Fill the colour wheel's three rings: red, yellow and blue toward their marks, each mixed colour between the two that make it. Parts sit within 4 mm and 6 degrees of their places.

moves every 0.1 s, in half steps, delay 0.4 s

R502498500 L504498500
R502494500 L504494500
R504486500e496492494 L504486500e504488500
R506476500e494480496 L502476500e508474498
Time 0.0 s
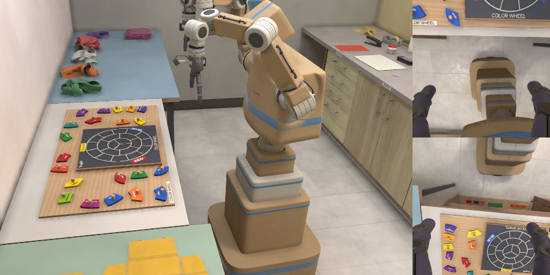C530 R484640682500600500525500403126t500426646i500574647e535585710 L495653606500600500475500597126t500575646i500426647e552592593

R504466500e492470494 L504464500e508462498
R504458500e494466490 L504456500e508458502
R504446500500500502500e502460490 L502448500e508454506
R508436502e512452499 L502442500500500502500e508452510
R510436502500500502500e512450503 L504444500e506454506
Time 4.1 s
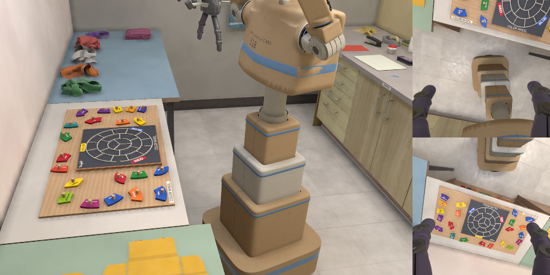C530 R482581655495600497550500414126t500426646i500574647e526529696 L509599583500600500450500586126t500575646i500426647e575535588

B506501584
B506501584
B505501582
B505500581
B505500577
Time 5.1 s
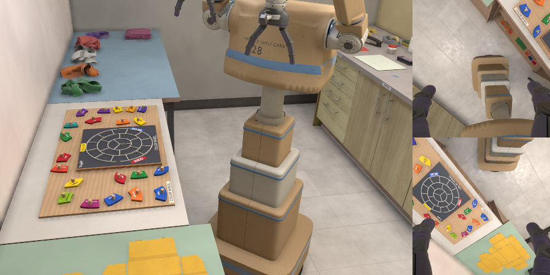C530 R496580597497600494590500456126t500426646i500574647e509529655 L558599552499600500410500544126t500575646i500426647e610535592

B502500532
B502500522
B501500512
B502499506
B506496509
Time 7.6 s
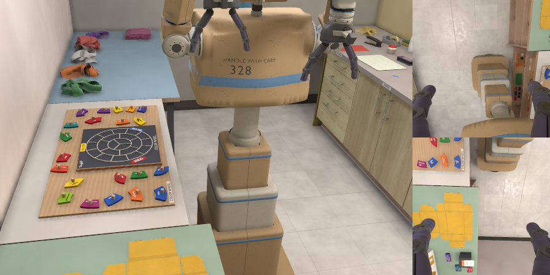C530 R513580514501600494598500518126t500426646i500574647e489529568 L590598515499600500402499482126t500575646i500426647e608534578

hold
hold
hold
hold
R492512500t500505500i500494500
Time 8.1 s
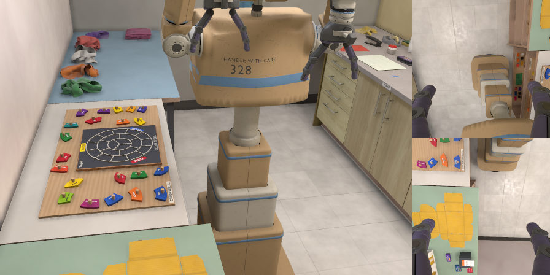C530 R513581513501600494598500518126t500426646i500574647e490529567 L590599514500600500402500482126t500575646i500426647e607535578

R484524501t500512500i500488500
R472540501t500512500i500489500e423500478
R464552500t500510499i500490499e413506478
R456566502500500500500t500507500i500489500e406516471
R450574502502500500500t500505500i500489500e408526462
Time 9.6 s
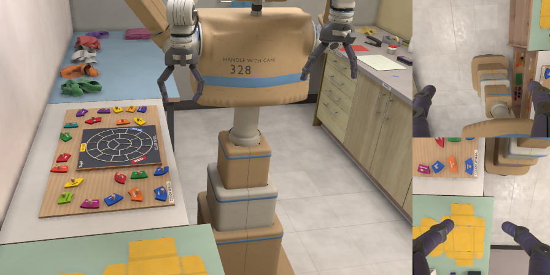C530 R485623515502600496598499518062t500456646i500534647e441546553 L590598514499600500402500482126t500575646i500426647e608535578

R447576525t500512500e450568496
R449576525t500501499i500496499
R449580529t500506498i500489496
R453578528t500503499i500497499
R455580530500500502500t500510498i500491497
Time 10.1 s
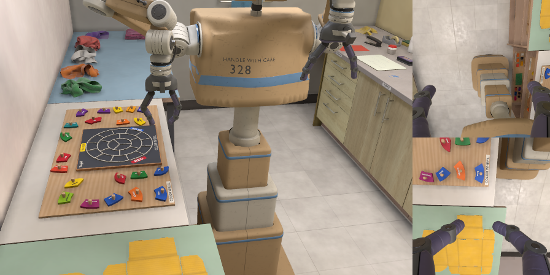C530 R470644520501600497598499518035t500472646i500523647e426561551 L590599514499600500402500482126t500575646i500426647e608535578

R457582530t500512497i500486495
R461582530t500499501i500503501e469580520
R465584528502500500500t500496502i500510503e473580521
R469586526e483568519
R475588523500500502500e487554515
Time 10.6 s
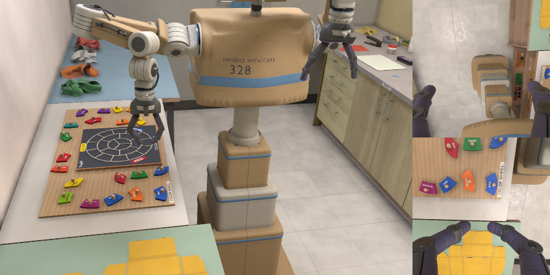C530 R457666526501600498598500519014t500481644i500512643e415580555 L590599514500600500402500482126t500575646i500426647e608535578

R479592523i500503501e494546510 Le494506496
R483592519e498538502 Le496502496
R489582515e504528494
R494574510500500500500e509528488
R498560506e509524484
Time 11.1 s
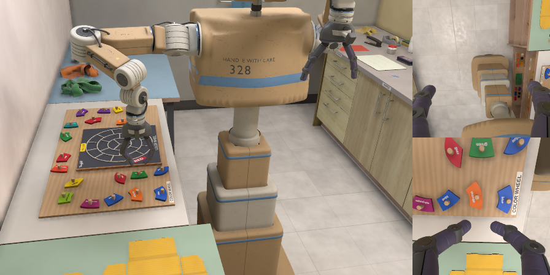C530 R449690533500600500598500519027t500477646i500521646e410597559 L590599514500600500402500482126t500575646i500426647e608535578

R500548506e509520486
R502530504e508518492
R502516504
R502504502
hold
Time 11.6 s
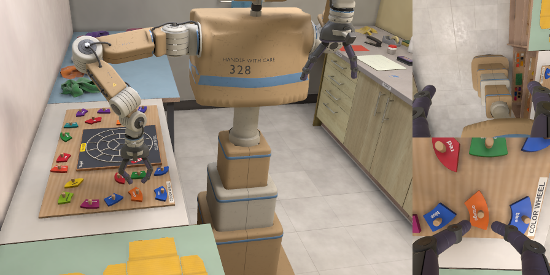C530 R447709534500600500598500519028t500477646i500522647e412604556 L590599514500600500402500482126t500575646i500426647e608535578

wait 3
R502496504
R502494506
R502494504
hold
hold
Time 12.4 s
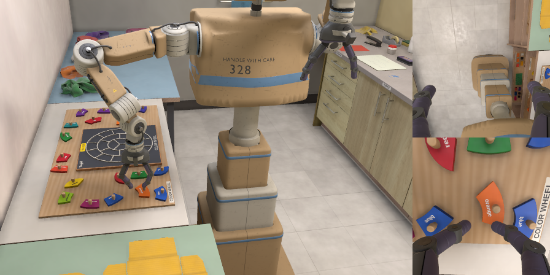C530 R447711535500600500598500519028t500477646i500522647e412605556 L590599514500600500402500482126t500575646i500426647e608535578

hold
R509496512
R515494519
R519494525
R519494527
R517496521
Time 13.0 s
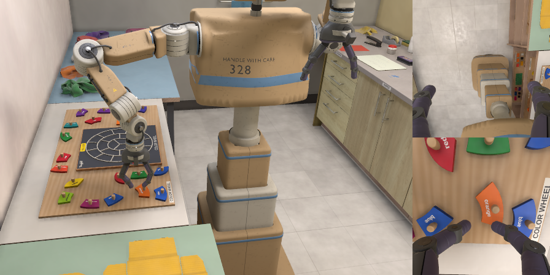C530 R448711535500600500598500519028t500477646i500522647e412605556 L590599514500600500402500482126t500575646i500426647e608535578

R511496513
R506496508
hold
hold
hold
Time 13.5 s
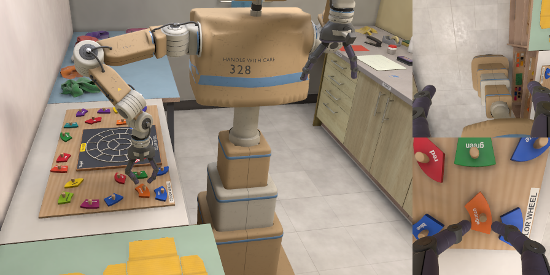C530 R452710540500600500598500519028t500477646i500522647e412606556 L590599514500600500402500482126t500575646i500426647e608535578

R502512502t500504500i500495500
R502524502
R500528502t500504500i500495500
R500520502t500504500i500495500
R500510502t500504500i500495500
Rt500504500i500495500
R502498502t500504500i500495500
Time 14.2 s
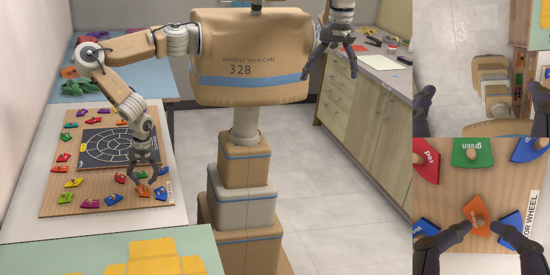C530 R452714541500600500598500519021t500481646i500518647e413608554 L590599514500600500402500482126t500575646i500426647e608535578

R502494502t500504500i500496500
R500478502500502500500t500499500i500499499
R498458504500504500500t500505498i500490496
R495446514500514500500t500511495i500481491
R487446525500526500500t500516493i500477489
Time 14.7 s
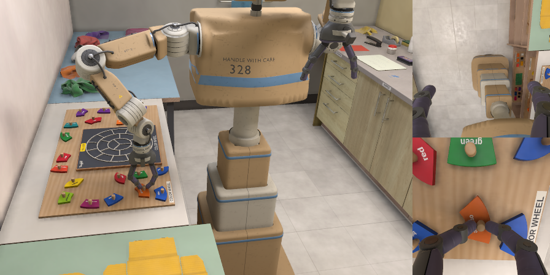C530 R452716541500600500598500519010t500486646i500512647e414608554 L590599514500600500402500482126t500575646i500426647e608535578

R474458539500544500500
R463472552500558502500t500516493
R455486564500572502500i500478489
R450494573500584500500
R446498579500588500500
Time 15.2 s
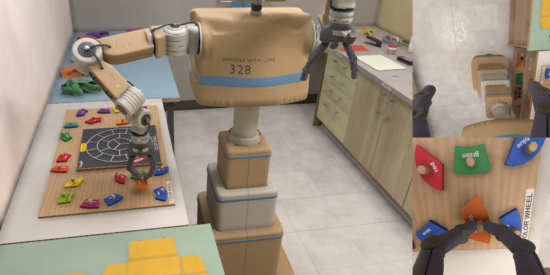C530 R450706544501600500600499505006t500487645i500510646e408604564 L590599514500600500402500482126t500575646i500426647e608535578

R446496577500586500500
R448496577500586500500e508472612
R446498579500590500500e516476611
R446498577500588500500e523478599
R446498577500588500500e528476591
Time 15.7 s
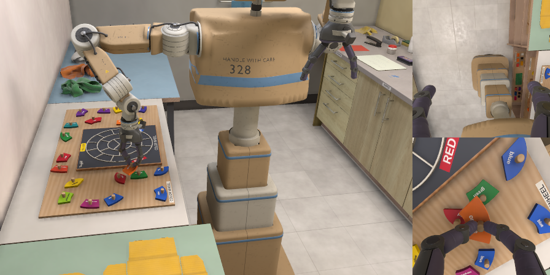C530 R437704561500600500579500439006t500487645i500510646e404598591 L590599515500600500402500482126t500575646i500426647e608535578

R448496575500586500500e534480586
R448496577500586500500
R451498568500578500500
R457500560500568500500
R468508546500552502500e509490514
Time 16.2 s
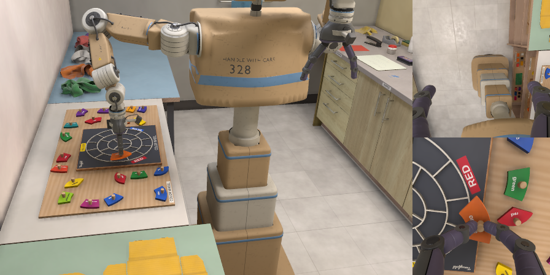C530 R422704581500600500511500401006t500487645i500510646e411591618 L590599514500600500402500482126t500575646i500426647e608535578

R478518535500538502500
R485526523500524500500
R493526512500512500500
R498514506
R502504504
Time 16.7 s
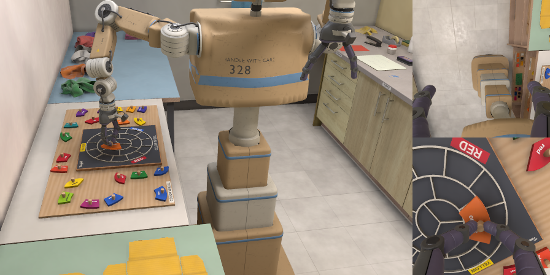C530 R411705596500600500452500412006t500487645i500510646e416589627 L590598515500600500402500482126t500575646i500426647e608535577

R502498502500500502500
hold
hold
R502500500502504500500
R502504498504508500500
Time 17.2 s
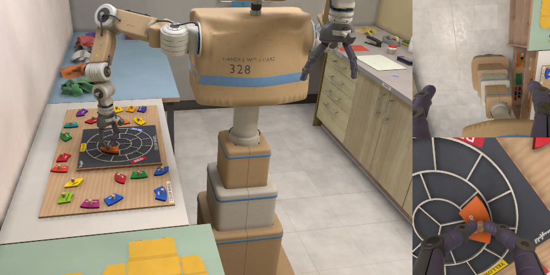C530 R409710598500600500445500417006t500487645i500510646e415592627 L590599514500600500402500482126t500575646i500426647e608535577

R502508500
R502510500
R502510502
R502508502
hold
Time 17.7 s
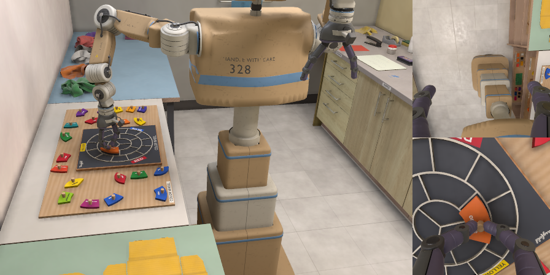C530 R409711598499600502442501419006t500487645i500510646e414594625 L590599514500600500402500482126t500575646i500426647e608535577

Ri500479490
hold
hold
Rt500508497i500489496
R500496502t500499500i500499500
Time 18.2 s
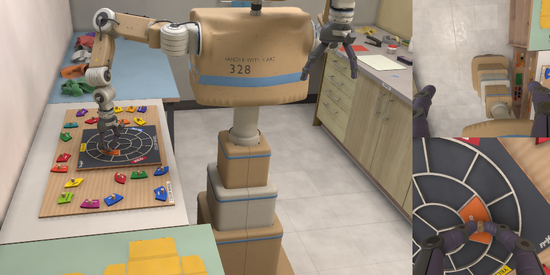C530 R410713598499600502442501419006t500487645i500510646e414595625 L590599514500600500402500482126t500575646i500426647e608535577

Rt500498500i500502500
R502494502t500496500i500504500
R502482502t500491500i500511500
R500468502t500491500i500511500
R492464496500494500500t500495500i500508500
R479468485498486500500i500503500
R457480472498474500500t500501500
R436490459500462498500
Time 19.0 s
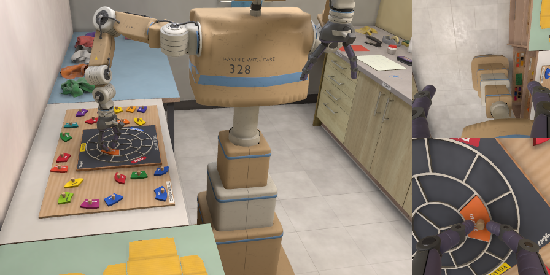C530 R409710598499600502442501419024t500478646i500519647e415592625 L590599514500600500402500482126t500575646i500426647e608535577

R421498450500452498500
R413498442498448500500
R407496439498444500500
R409496440500444500500
R417496446498450502500
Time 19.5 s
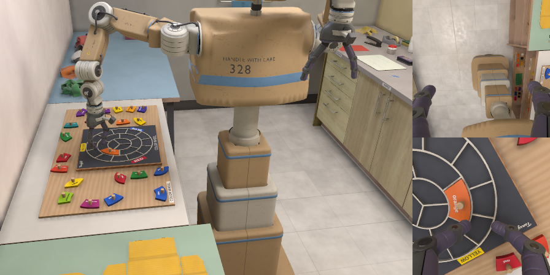C530 R397706589500600502465502406028t500477646i500522647e410590616 L590599514500600500402500482126t500575646i500426647e608535577

R428500452498456502500
R444510465498466502500
R459520474500474500500
R475520487500484502500
R488514493498492502500
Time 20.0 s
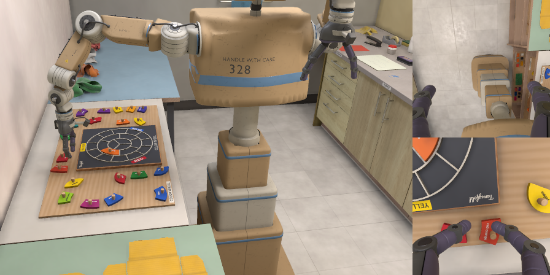C530 R374706574501600500511500401028t500477646i500522647e405593596 L590599514500600500402500482126t500575646i500426647e608535578

R496506498
hold
hold
hold
R500508504t500505500i500495500
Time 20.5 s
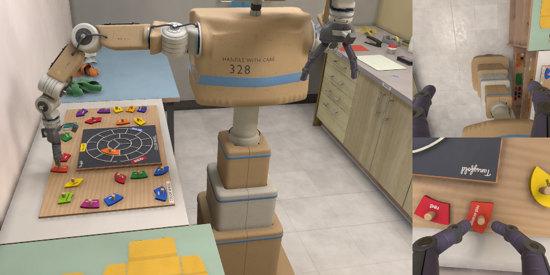C530 R367711570501600500525500403028t500477646i500522647e404599586 L590599514500600500402500482126t500575646i500426647e608535578

R498520502
R498522500t500505500i500495500
R502518502t500505500i500495500
R504508504t500505500i500495500
Rt500505500i500495500
R504496502500500500500t500505500i500495500
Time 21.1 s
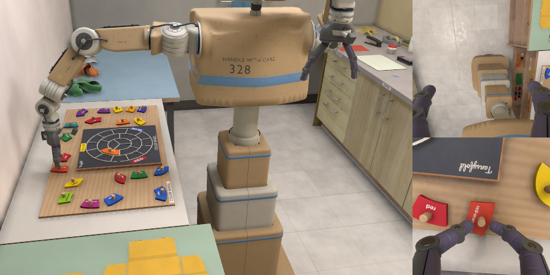C530 R367715570501600500524500403019t500482646i500518647e404602583 L590599514500600500402500482126t500575646i500426647e608535578

R502492504t500504498i500493497
R504476502t500509496i500484493
R508456504t500514493i500477488
R520444509500498500500
R537442514500496500500t500514493
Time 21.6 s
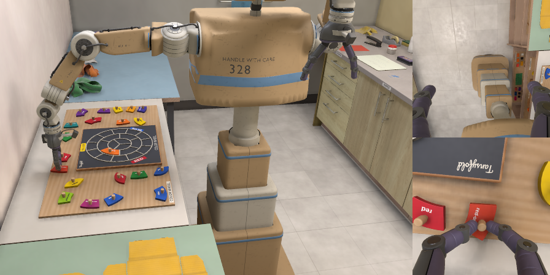C530 R367717570501600500524500403009t500488646i500513647e405602580 L590599514500600500402500482126t500575646i500426647e608535578

R561452519500492500500t500515493i500478489
R583468526500488500500e508450548
R604484533500486500500e510460544
R616494536500486498500
R622498538500486498500
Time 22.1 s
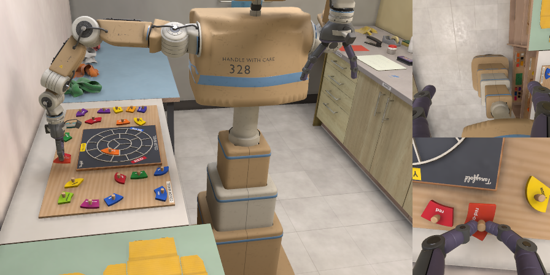C530 R374705572500600500527500404006t500488645i500512646e405591593 L590599514500600500402500482126t500575646i500426647e608535578

R620498538500486498500
R610498535500486498500
R600500533500486498500
R575508526500490498500
R555518519500494498500e496524502
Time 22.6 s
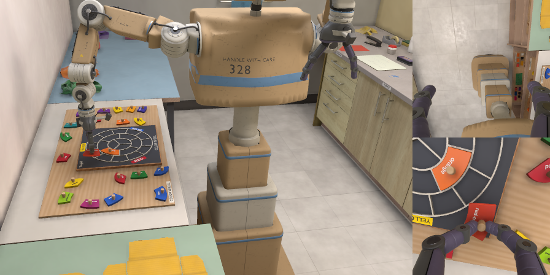C530 R402704581499600500539501408006t500488645i500512646e408582604 L590599514500600500402500482126t500575646i500426647e608535578

R535526512500496498500e492528490
R520528505e491530484
R508516504
R504504502
hold
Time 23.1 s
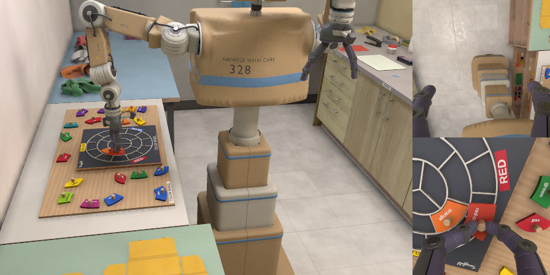C530 R420707587500600500547500412006t500489645i500512646e407585605 L590599514500600500402500482126t500575646i500426647e607535578

hold
R498502504500502500500
R496508504498504502500
R498512502
R502514502
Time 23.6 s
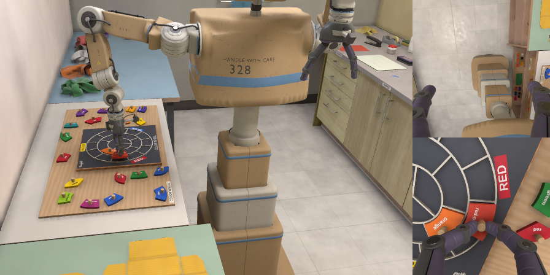C530 R421710587500600500547500412006t500488645i500512646e407587603 L590599514500600500402500482126t500575646i500426647e608535578

R502512502
R500508502
hold
hold
hold
